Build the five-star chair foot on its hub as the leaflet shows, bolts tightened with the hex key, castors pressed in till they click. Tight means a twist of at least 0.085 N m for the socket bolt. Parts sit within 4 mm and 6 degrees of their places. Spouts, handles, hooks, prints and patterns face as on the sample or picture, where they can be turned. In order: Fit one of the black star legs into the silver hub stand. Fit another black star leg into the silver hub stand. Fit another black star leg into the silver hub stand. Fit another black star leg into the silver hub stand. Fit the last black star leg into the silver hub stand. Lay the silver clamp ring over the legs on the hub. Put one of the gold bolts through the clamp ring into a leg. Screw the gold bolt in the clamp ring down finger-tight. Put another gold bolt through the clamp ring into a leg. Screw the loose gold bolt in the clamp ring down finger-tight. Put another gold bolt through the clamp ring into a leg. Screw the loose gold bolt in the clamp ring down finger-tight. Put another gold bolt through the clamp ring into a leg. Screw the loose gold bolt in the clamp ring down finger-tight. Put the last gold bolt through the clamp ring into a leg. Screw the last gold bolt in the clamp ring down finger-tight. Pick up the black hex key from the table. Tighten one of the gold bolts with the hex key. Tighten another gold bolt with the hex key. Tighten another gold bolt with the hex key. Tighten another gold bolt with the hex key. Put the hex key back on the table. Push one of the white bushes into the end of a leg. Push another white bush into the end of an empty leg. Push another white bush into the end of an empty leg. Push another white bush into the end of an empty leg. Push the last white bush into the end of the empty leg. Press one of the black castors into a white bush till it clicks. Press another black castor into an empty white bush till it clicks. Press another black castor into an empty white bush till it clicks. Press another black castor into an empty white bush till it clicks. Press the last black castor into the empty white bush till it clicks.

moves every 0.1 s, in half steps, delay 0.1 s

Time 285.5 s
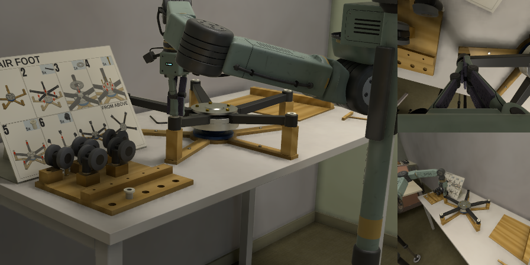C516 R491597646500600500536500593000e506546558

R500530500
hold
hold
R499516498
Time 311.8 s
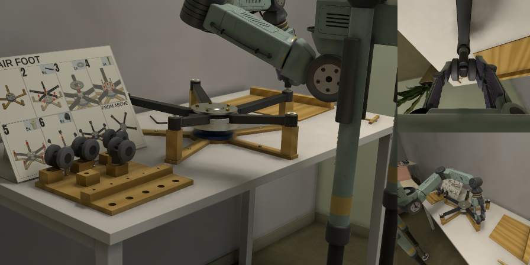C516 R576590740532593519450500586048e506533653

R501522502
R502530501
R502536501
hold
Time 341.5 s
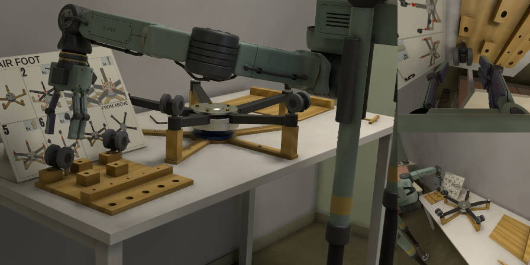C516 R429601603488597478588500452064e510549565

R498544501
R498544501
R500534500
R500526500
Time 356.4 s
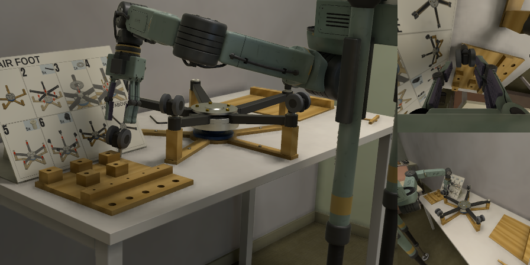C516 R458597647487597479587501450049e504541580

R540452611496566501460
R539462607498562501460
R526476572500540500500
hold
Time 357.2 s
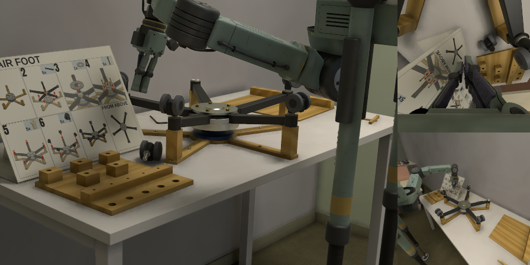C516 R466587670477596485555500417000e500537591

hold
R499500498500500500540
R500500500500500500540
R500500500500500500540
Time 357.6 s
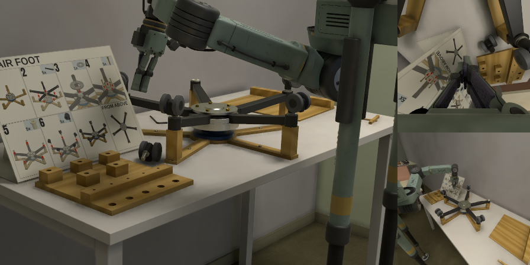C516 R466587670477596485555500416000e500537591

R500500500500500500540
R500500500500500500540
R500500500500500500540
R500500500500500500535
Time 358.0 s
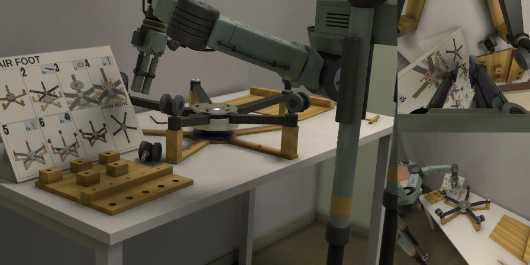C516 R466587670477596485555500416027e500537591

hold
hold
hold
hold
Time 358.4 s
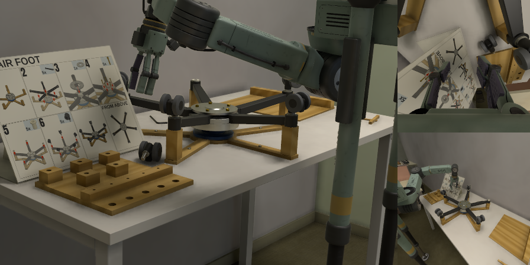C516 R466587670477596485555500416062e500537591

hold
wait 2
R500502500501492502500
R501504498501480504500
R503506497504462505500
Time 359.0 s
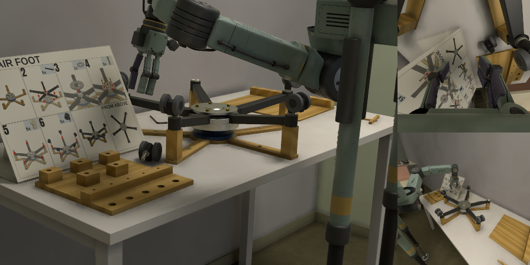C516 R466587670477596484558501418062e500537592

R503508495504444507500
R504510493505428509500
R506514492506416513500
R506514492507410517500
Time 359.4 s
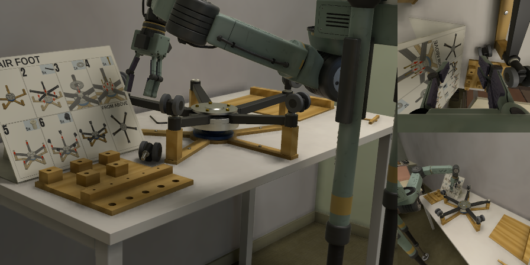C516 R467589668479595478586507450062e500535594

R506514492506406519500
R505514490504408520500
R505516490502408522500
R506514492503408524500
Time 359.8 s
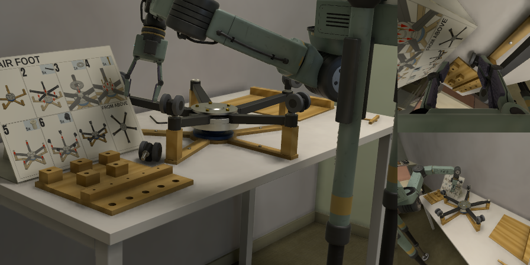C516 R468592666485593468595523521062e500533599

R506514492502410527500
R505514490498410530500
R506514492497412530500
R506512492497412532500
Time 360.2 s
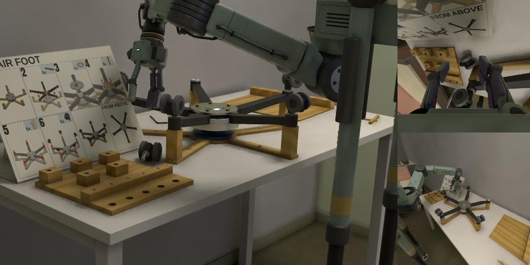C516 R469595665489591460564537567062e500531602

R506514492498412534500
R506514492496412537500e498498520
R506514492493414538500
R506514492491414540500
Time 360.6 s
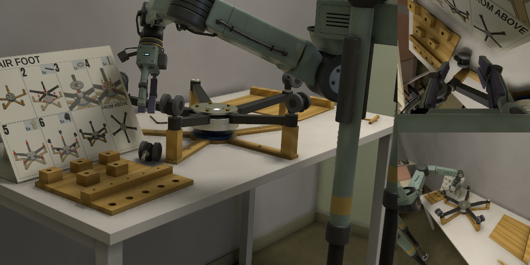C516 R470598663494588453503548588062e500530606

R505514490490416543500
R505514490490416545500
R505514490489418545500
R506514492489420547500
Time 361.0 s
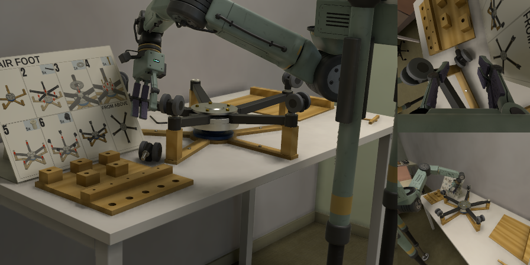C516 R472601661500582443434543562062e500528613

R506512492487422548500
R505510494487432541500
R505512494489446534500
R505526490494468521500
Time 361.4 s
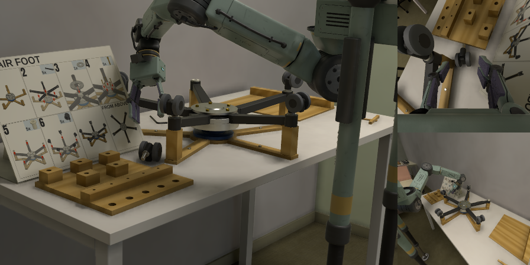C516 R473603660505578438405524522062e501527617

R507538483498486509500
R509540483
R509532487500500500500
R504516493
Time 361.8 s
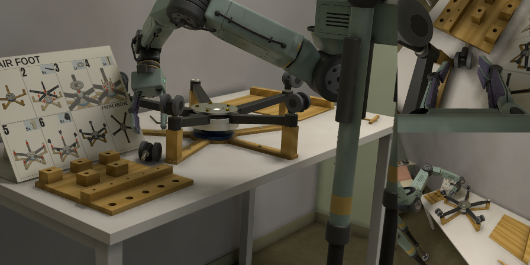C516 R474610657506578437402517512062e500529617

hold
hold
hold
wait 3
R501508496
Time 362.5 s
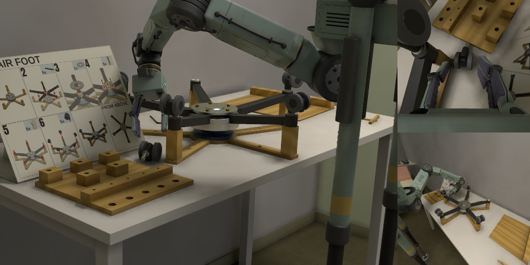C516 R475612656506578437402517512062e499530616

R503516489
R504520484
R502520485502502499500
R498520486
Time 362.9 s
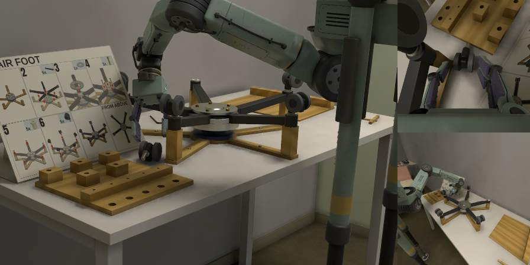C516 R475615653506578437402518513062e499531614

R495520485500500500500
R496518487
R497514489
R494508493501504504500
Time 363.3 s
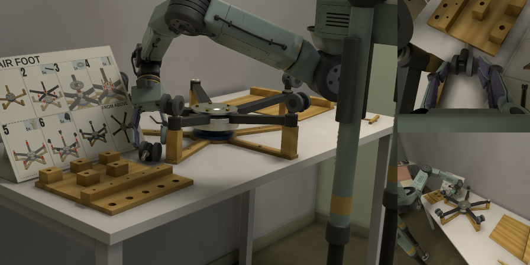C516 R474619651506578437402518513062e499532612

R493506498503508510500
R492506500505512515500e504492486
R491506498506514519500e503500476
R490510495506514519500e502504470
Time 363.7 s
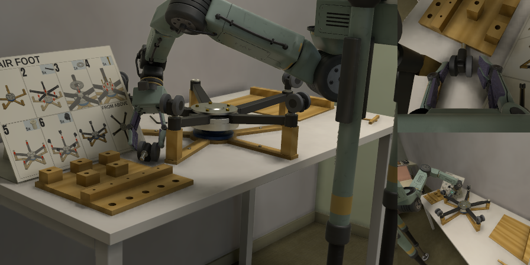C516 R473620650496579439402510519062e499531611

R492510494505512515500e501506475
R494506495503508510500e500504485
hold
hold
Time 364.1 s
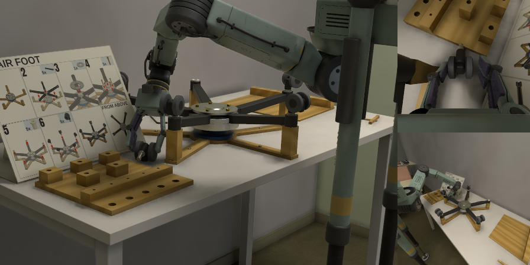C516 R472621649484580442404500526062e499532606

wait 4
R503500495
R506498492500498500460
R504498493500498500460
R501498498500500500460
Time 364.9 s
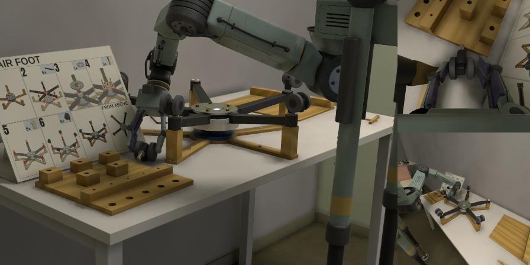C516 R472621649484580442403500526062e499532605

R500500500500500500460
R501500502500500500460
R500500500500500500490
R500500500500500500490
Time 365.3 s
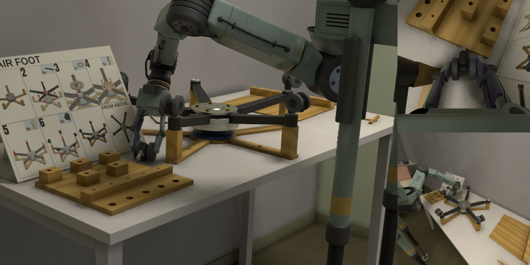C516 R472621648485580442403500526048e500531605

R500500500500500500490
hold
hold
hold
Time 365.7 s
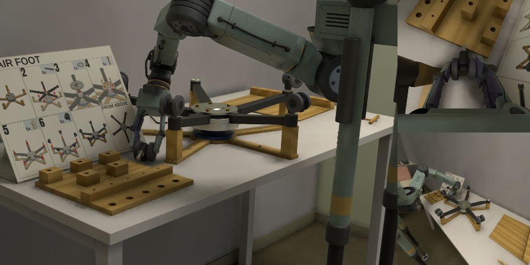C516 R472621648485580442403500526048e500531605

hold
R499488502
R496472507
R494444514e509480502
R492422521e505490496
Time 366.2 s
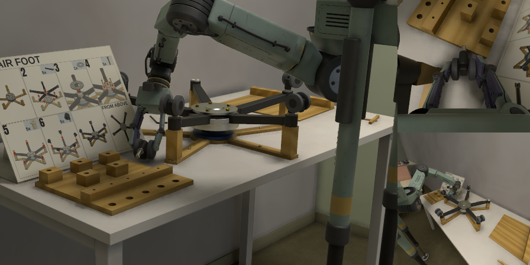C516 R472619649485580442403500526048e500530605

R492406530500502500500e506486500
R499402540503510495500
R516406560507534481500
R529414581513562467500
